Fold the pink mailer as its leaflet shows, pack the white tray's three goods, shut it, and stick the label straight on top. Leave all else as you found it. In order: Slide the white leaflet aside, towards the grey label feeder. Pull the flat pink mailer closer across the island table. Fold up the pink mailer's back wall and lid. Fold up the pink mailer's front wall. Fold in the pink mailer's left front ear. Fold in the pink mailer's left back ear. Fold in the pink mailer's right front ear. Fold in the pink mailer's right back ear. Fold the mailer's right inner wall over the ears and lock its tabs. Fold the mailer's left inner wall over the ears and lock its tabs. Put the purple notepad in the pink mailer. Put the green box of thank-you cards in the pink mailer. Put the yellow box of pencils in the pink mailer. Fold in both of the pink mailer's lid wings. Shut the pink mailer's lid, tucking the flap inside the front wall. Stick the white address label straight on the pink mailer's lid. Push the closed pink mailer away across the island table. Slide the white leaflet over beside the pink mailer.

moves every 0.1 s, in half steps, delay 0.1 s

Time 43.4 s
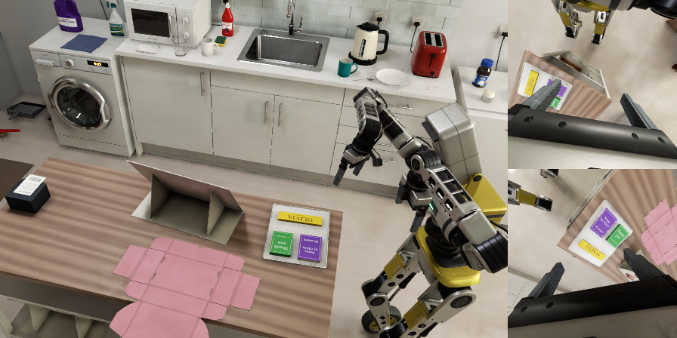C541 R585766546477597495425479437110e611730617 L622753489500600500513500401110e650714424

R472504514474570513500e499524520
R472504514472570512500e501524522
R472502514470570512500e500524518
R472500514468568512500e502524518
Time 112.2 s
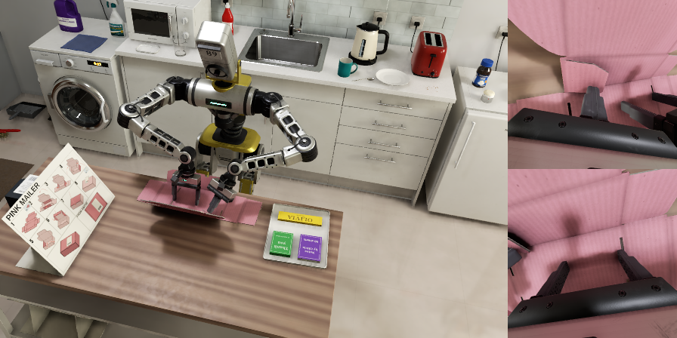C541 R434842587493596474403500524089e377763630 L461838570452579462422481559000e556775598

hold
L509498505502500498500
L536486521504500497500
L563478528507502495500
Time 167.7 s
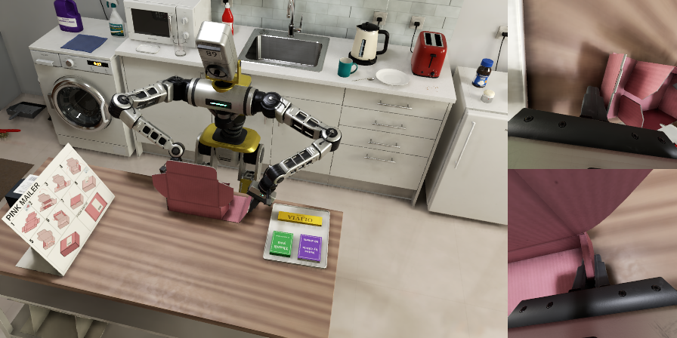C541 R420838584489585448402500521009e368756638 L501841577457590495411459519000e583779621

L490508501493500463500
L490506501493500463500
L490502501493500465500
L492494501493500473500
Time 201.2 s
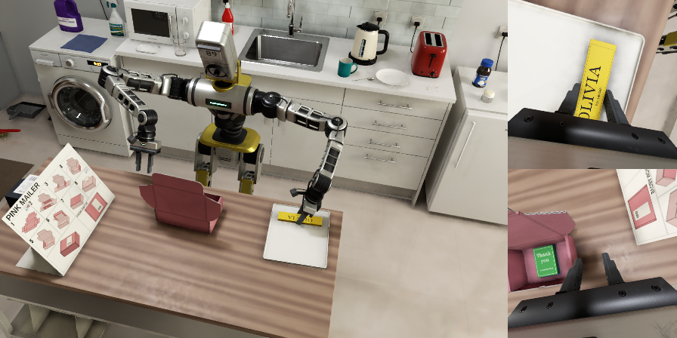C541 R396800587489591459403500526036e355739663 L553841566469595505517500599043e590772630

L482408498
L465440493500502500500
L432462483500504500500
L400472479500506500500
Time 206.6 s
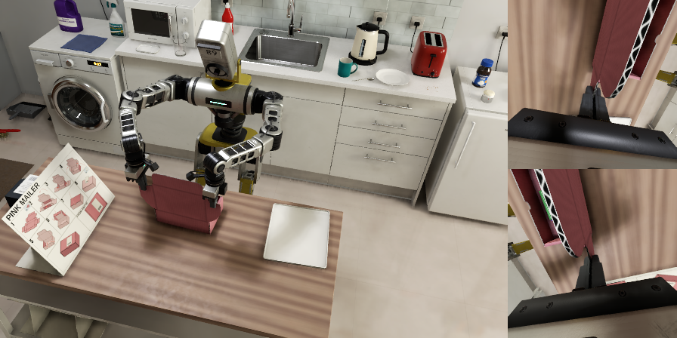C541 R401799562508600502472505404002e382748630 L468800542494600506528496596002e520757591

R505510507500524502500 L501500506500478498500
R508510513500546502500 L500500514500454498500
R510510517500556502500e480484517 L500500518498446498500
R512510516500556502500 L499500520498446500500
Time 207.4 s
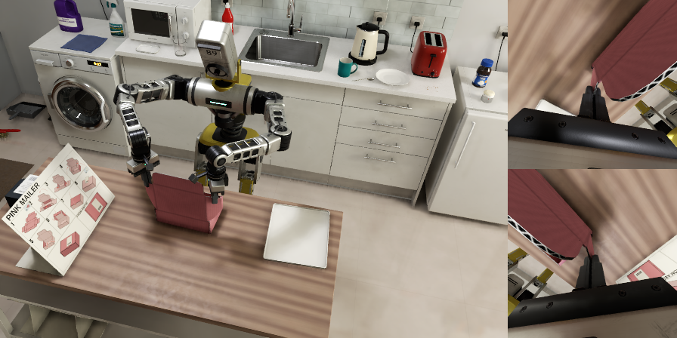C541 R404799567505600496425501434002e376743636 L469800548494600499472499596002e529757591

R517512510496556501500 L490500517496444501500e510488501
R517512508496556499500 L488502517496444501500
R517512506496558499500 L488502517497444504500
R517512506494558499500 L486502514497444504500
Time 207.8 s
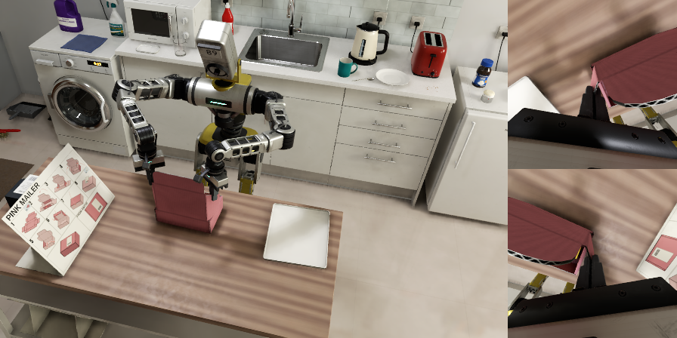C541 R408799569502600492405499470002e375740638 L467800552494600494436501577002e532755591

R518514504492556499500 L484502514495446505500
R518514504492556499500 L484504514495446505500
R518514504492556499500e512480502 L484504514495446507500
R516516504488554500500 L486506514491448509500
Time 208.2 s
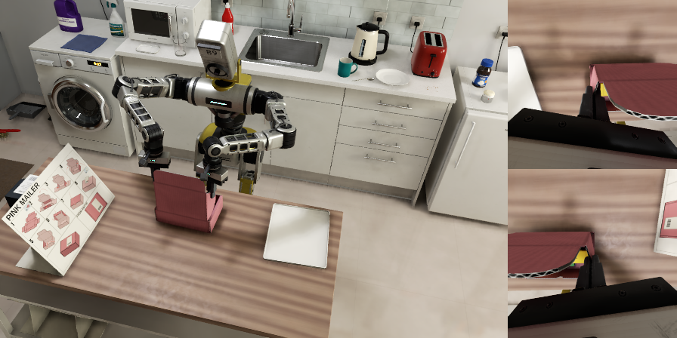C541 R412799571498599487401499510002e376737639 L465801555495599487411502545002e533755592

R512524518471534504500 L495514526474468513500
R510534534454514512500 L505524535458488515500
R510542544450504516500 L511532540450498516500
R511546542450502516500e488498513 L511536538450500516500
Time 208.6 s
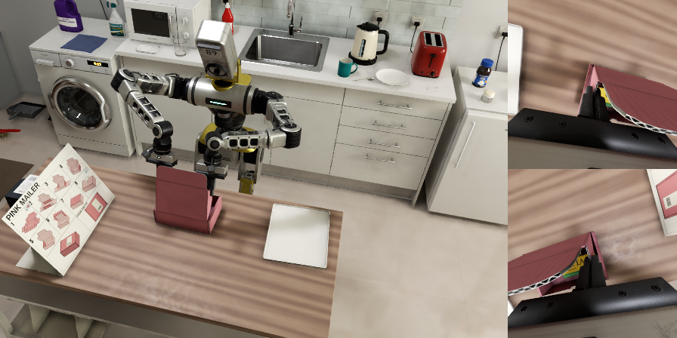C541 R415802574489594466406502534002e375730644 L464804560491594466402499522002e540755593

R507548537452500516500e489526491 L510540534452500516500
R506550533452500516500e492554471 L510544532452500516500
R506552529452502516500e506568452 L509548527449502518500
R507548523454502512500e525570445 L507546523454502516500
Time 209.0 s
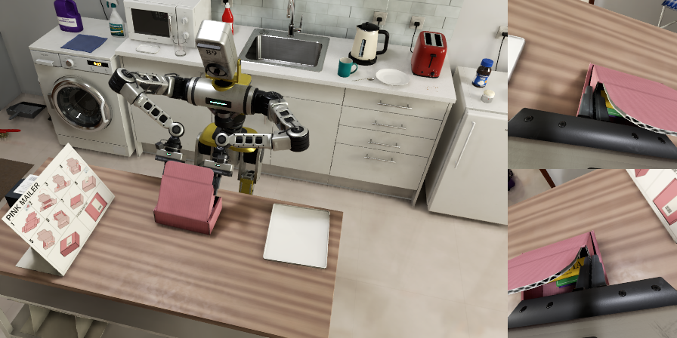C541 R417811582480571433405504532002e372734644 L466812567482572433403497523002e547760594

R504530513471502506500 L502528514472502512500
L499512508
R500502500500502500500
L500502502502502500500
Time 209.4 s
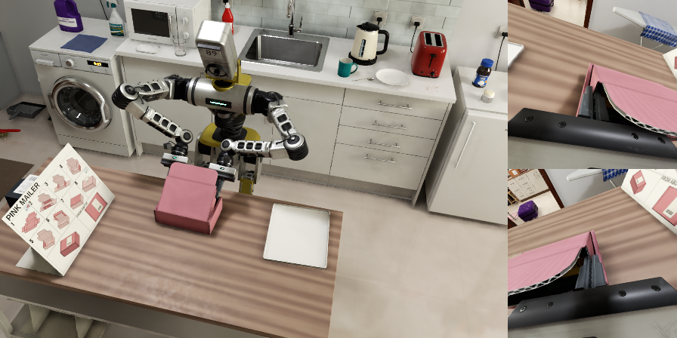C541 R418818585476553418405506532002e376743636 L467818570477552418403495524002e545769593

L500502502
hold
R498502498500502500512
hold
R500500498
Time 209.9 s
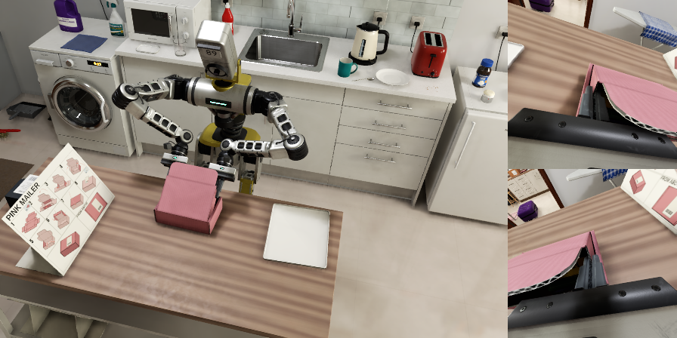C541 R418818585476553419405506532014e376744636 L467818571477552418403495524002e545769593

hold
R502498502
R505492511
R507486521
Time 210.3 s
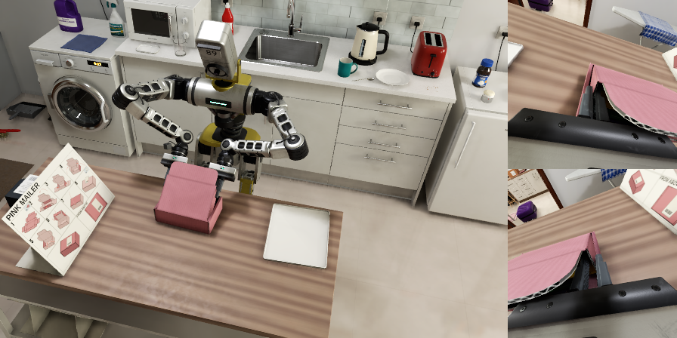C541 R418818585475553419406506533014e376744636 L467818571477553418403495524002e546769593

R507482527
R503482527502496498500
R480484517509480489500e441472565
R455488508515464480500
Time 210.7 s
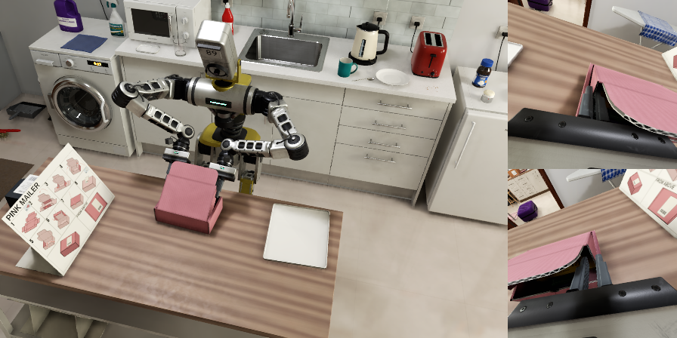C541 R419814590476553419405506531014e375742637 L467818571476553418403495525002e546769593

R447488501517456476500e376500659
R457488492517456476500e402522648
R472488480515460480500e444520604
R483490474513466481500e479500554
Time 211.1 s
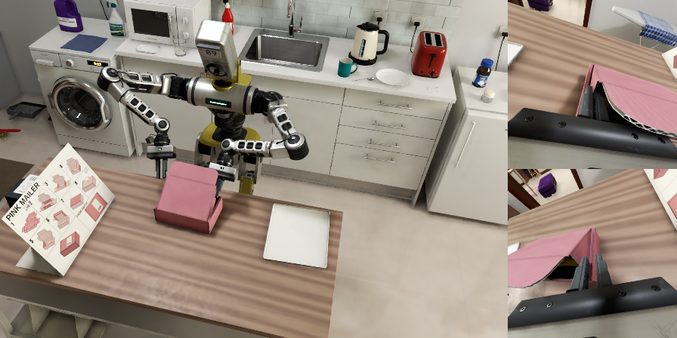C541 R410812591508564424402519505014e353740666 L467818571476553418403495524002e546769593

R488490470512468483540e504476519
R490490472510474487540e510472501
R493490477505482491540e507486495
R496494481505488493530e501502494
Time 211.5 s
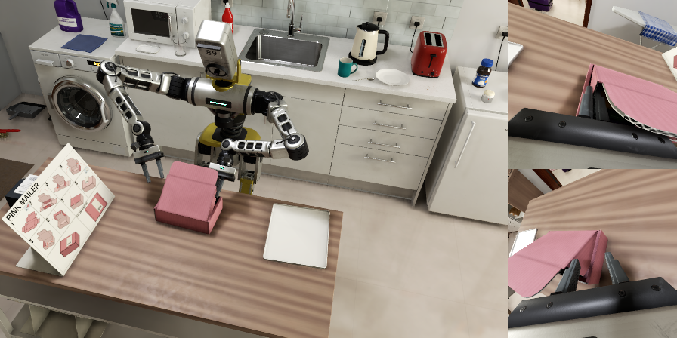C541 R407810585532568434406531485054e351738672 L467818571477553418403495524002e546769593

R498496484503488492500e497514496
R500494482503486492500e488534496
R496496481505486495500
R494498485505488493500
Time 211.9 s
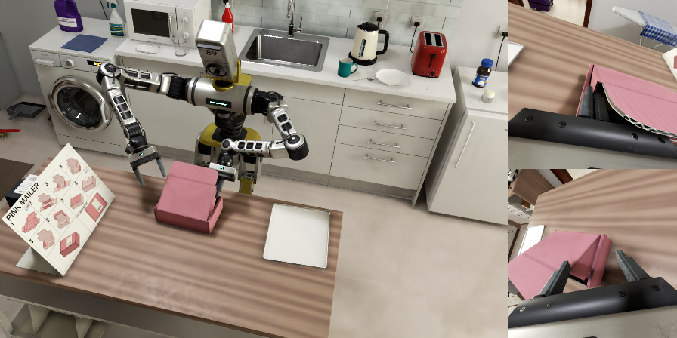C541 R406808581542567439410536478084e350741671 L467818571477553418403495524002e546769593

R493496477507482491500
R491492461512470485500
R491490448515460480500
R501492446515460478500
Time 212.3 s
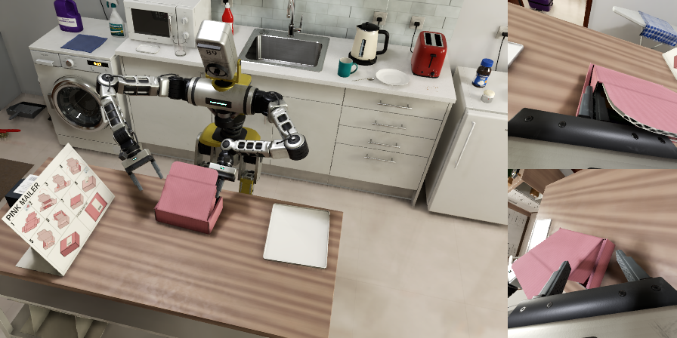C541 R404807575555568451416544468084e348753667 L467818571477553418403495524002e546769593

R515498448513464479500
R533512452508474485500
R550526456505484491500
R570540461
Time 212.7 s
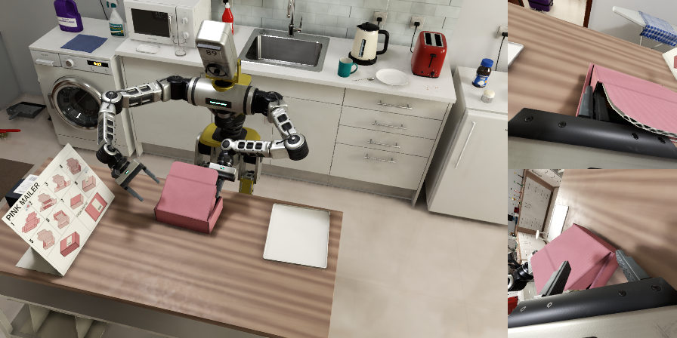C541 R407807565575561474435559453084e357762649 L467818571477553418403495524002e546769593

R579546466
R574546473
R559540483e527514475
R536536501e511508489
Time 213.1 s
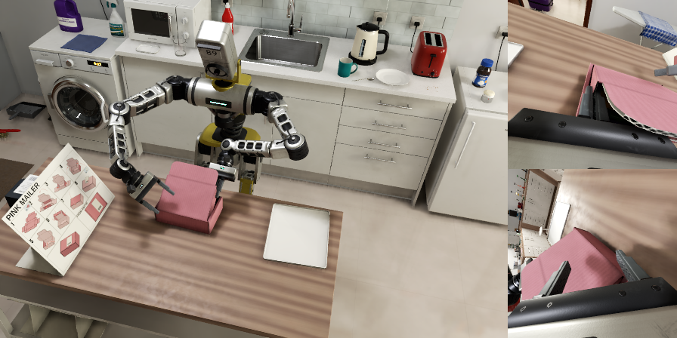C541 R423816557576560477437561452084e366768639 L467818571477553418403495524002e546769593

R516530514 L498502500502500500512
R504518513
hold
hold
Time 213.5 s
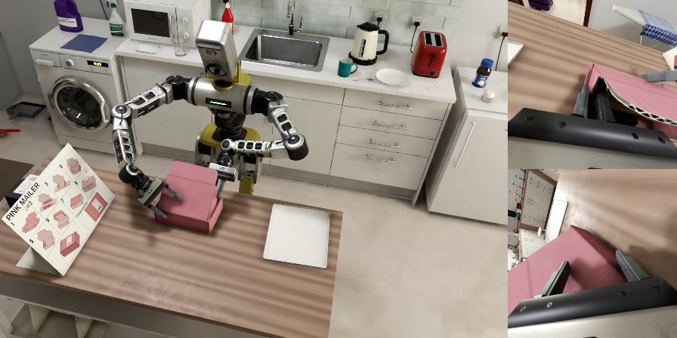C541 R428822558576560476437561452084e367769638 L467818571477553419403495524014e546769593

L502496502
L504490513
L507484523
L508480529
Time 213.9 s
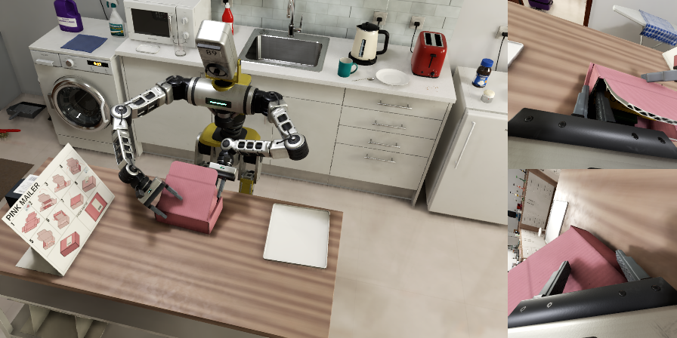C541 R428822558576560476437561452084e367769638 L468817572477553419403494524014e546769593

L513480526505502505507
L524482519525502521500
Re500500498 L537482513543504538506e620482556
Re500500498 L539480511551506545500e635482578
